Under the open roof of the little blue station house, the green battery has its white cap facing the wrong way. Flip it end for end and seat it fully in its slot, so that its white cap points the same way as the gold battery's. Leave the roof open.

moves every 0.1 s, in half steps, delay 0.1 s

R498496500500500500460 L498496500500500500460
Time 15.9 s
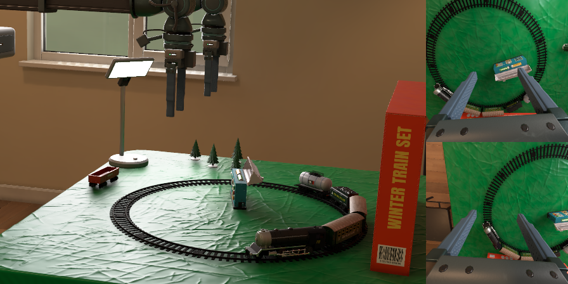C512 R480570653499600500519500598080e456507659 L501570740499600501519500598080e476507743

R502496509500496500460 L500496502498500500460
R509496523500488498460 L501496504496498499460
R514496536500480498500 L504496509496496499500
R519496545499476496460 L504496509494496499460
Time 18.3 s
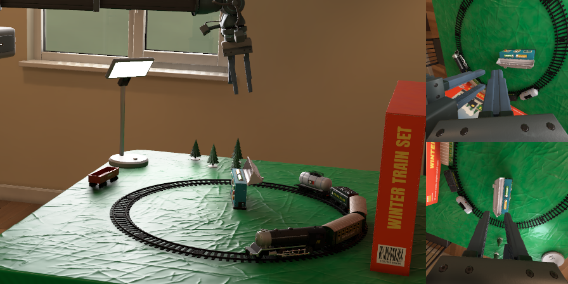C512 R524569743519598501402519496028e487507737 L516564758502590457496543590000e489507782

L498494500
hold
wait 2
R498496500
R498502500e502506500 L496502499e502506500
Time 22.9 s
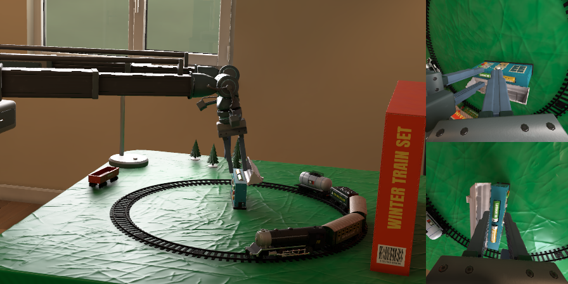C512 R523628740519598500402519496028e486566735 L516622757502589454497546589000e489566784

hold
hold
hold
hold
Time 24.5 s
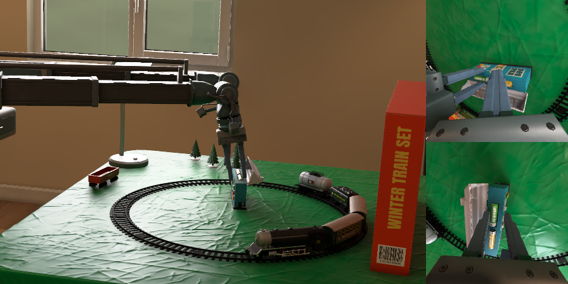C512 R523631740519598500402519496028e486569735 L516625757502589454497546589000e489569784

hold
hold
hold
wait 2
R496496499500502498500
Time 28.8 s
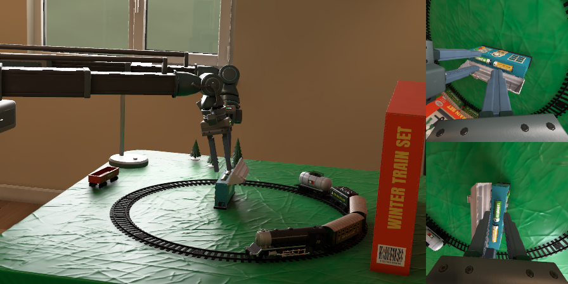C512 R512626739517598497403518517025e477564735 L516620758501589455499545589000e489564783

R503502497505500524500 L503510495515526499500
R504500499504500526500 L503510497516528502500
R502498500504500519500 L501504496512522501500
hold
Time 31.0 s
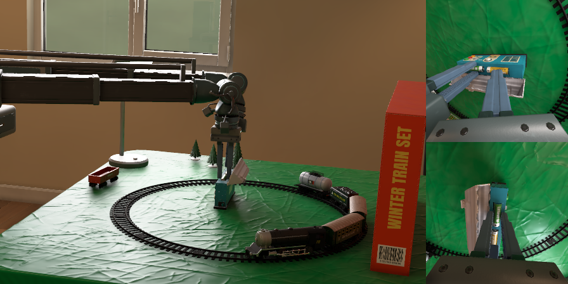C512 R513631738500600500402500517015e488568734 L516627757493593465516536592000e495568777

R500498500 L500498500
hold
hold
hold
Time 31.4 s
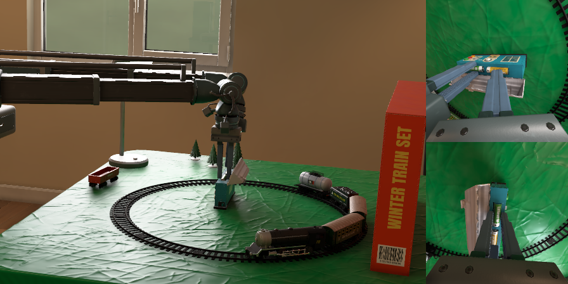C512 R513631738500600500402500517015e489568734 L516627757493593465516536592000e495568778

hold
hold
R500496500 L498496498
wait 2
L498494500
R498494500
hold
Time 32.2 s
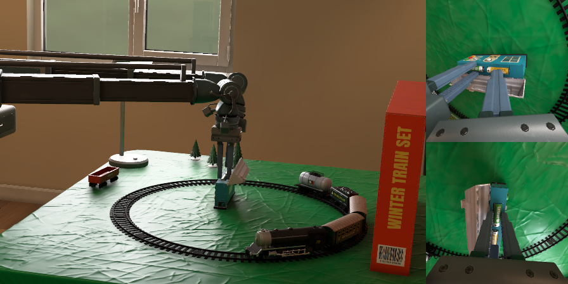C512 R513631738500600500402500517015e489568734 L516627757493593465516536592000e495568777

hold
hold
R498496500 L498496500
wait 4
R498496498500500500485
hold
hold
hold
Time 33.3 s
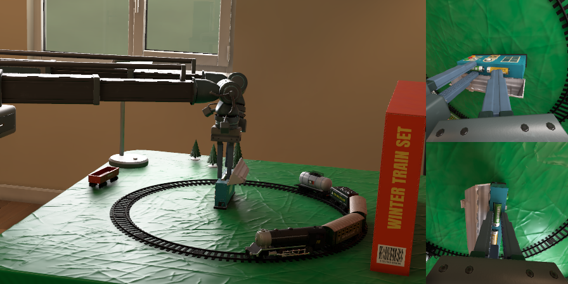C512 R513631738500600500402500517015e488568734 L516627757493593465516536592000e495568777

hold
hold
R498496500500500498500 L500498500502500498500
R498496500500500492500 L500504500509500498500
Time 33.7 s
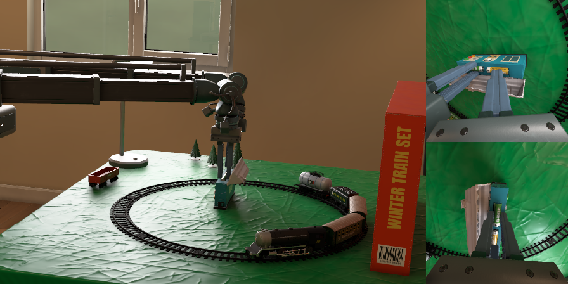C512 R513631738500600500402500517013e488568734 L517627757494594465516535592000e495568777

R498496500497500485500 L500506498515500497500
R500494498496500481500 L500506498513500497500
R500492498497500479500
R498490500495500476500
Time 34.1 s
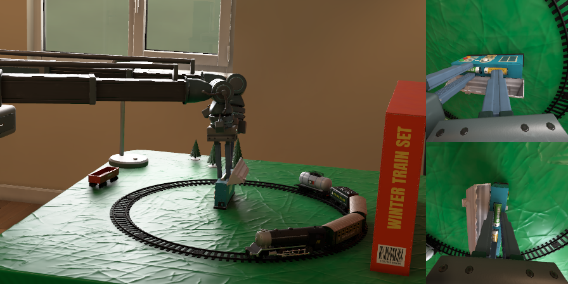C512 R513630738512599498402512517013e481568735 L517628757495596473517528595000e494568773

R498486500496500474500 L498496500502500500500
R498482500497500475500
R498484500497500479500
R498488500
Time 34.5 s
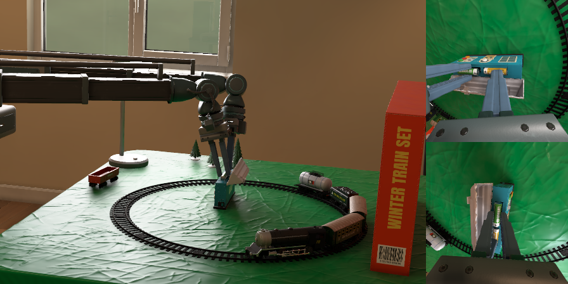C512 R513628738529596495406529517013e470568736 L517629757495596473517527595000e494568773

hold
hold
hold
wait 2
R498490500 L498490498
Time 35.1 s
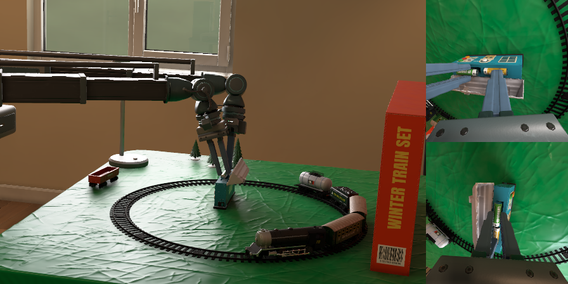C512 R513628738530595495406530517013e470568736 L517629757495596473517527595000e494568773

R498474500e500480500 L498476498e500480500
R498458500e498464500 L498458500e502464500
R496446499e498456500 L498446500e501456504
R498444500e496454499 L498444500e501454504
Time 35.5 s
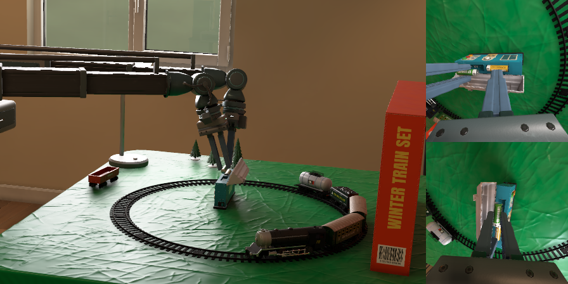C512 R513621738530595495406531517013e470561736 L517622757495596473517527595000e494561773

R498450500e502456498 L498450500e500456500
R498466498e502470498 L498466498e500470498
R498484498 L498484498
hold
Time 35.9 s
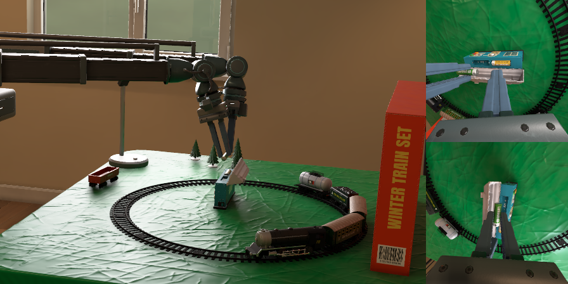C512 R513615738530595495406530517013e470555736 L517615757495596474517527595000e494555773

hold
hold
R498496500511528498500 L499494512498500500500
R498498500522558501500 L502492527496500499500
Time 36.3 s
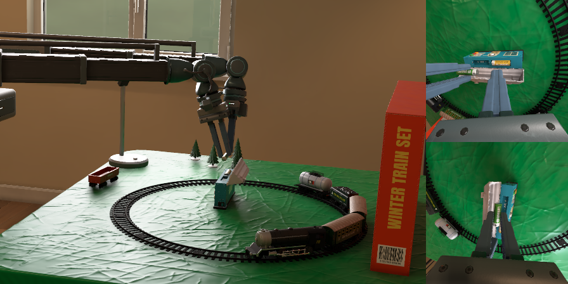C512 R514615738530595495408530525013e470555736 L517615758495596473517527595000e494555774

R498500500528574502500 L505490542492500500500
R498500498528578504500 L507490551489500502500
R498500498530584505500 L507490559491500502500
R498500500531590507500 L508488557491500502500
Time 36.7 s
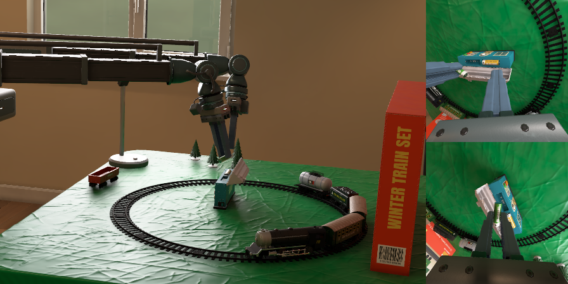C512 R514616738526597499438517577013e472555734 L519614769494594467517534593000e497555787

R496500499532596511500 L506488544492500500500
R498500500534604514500 L505490534
R498500498533608518500 L500492516498500500500
R498498498531610519500
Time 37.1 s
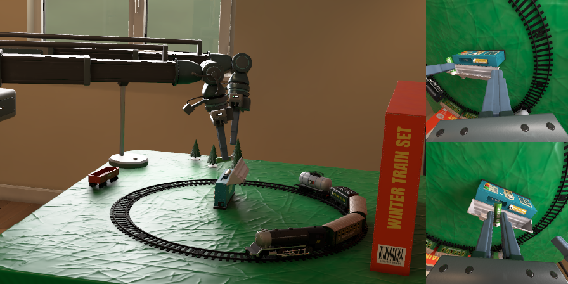C512 R513617738517598505508493599013e477555730 L520613776494593463516538591000e498555796

R498498498528608521500
R496496499524604522500
R496494499522602521500
R498494500517598522500
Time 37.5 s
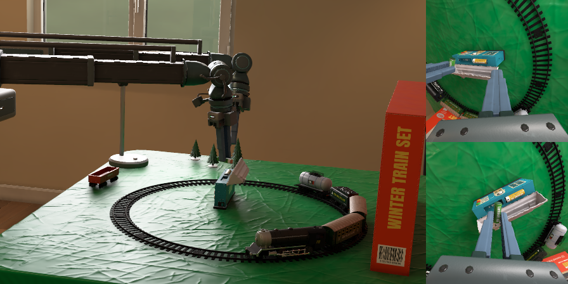C512 R513617738509599513577485562013e482555726 L520613776494593463516538591000e498555796

R498494498514590522500
R498494500512584519500
R498494500510578519500
R498492500509570516500
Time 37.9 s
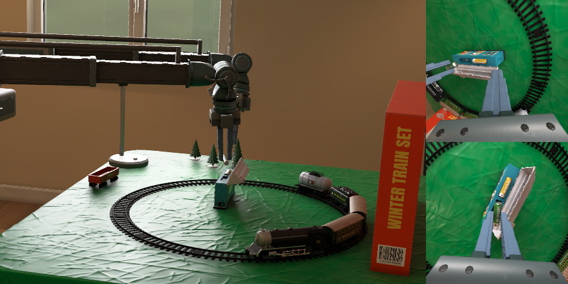C512 R513617738504598518600496502013e486555724 L520613776494593463516538591000e498555796

R498494500504544509500
hold
L498496500
hold
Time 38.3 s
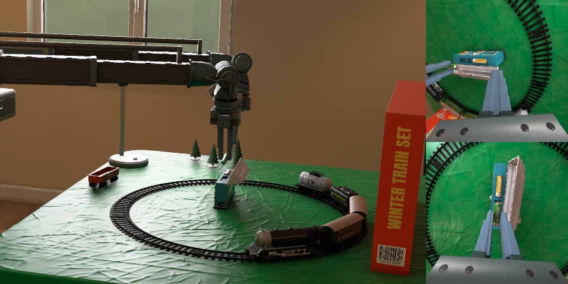C512 R513617738503598518599500483013e486555724 L520613776494593463516538591000e498555795

hold
R498506500e504512499 L498506500e504512501
R498522500e504528499 L498522500e504528501
R498538498e504540499 L500538500e504540499
R498544498e504544499 L500544500e505544497
R498540500e504544499 L498538498e504544501
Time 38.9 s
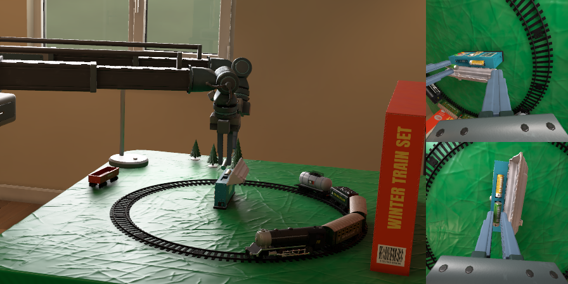C512 R513622738503598518599500483013e486560724 L520618777494593463516538591000e498560796

R498526500e502532498 L497524497e502532500
L498506500
hold
hold
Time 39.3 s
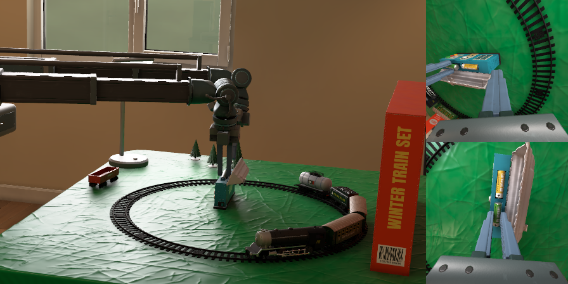C512 R513628738503598518599500483013e486566723 L520625776494593463516538591000e498566796

hold
R498498498496500501500
R497500497489502504500
R496500499483502504500
